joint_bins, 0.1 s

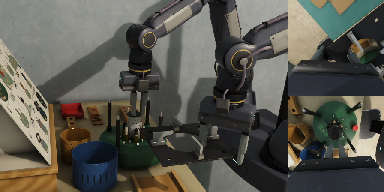R joints -47 39 -32 90 0 63 109, 468 -57 160, 0 0 -100, -100 -1 0, 16. L joints -24 4 -23 115 -20 64 57, 357 253 181, -1 0 -100, 72 -69 0, 75. Torso joints 474. Base. Camera 720 825 546, -27 -90 -35, -96 27 5

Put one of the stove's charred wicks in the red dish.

132 132 130 132 130 118 126 38 128 128 128 128 128 128 128 151 128 128 128 128
